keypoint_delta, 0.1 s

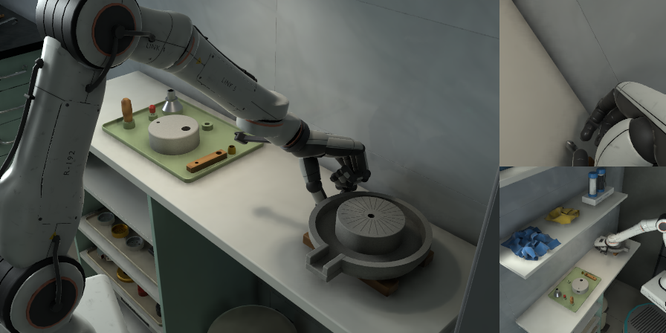R 190 713 983, 33 91 -26, 72 -7 69, 4, tips 24 48 155, 26 85 157, 9 62 105, -14 57 93, -31 56 84. Camera 728, 0 53 85, 100 0 0

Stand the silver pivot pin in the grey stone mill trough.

R500504498t500500500i500499500m500500500r500500500l500500500
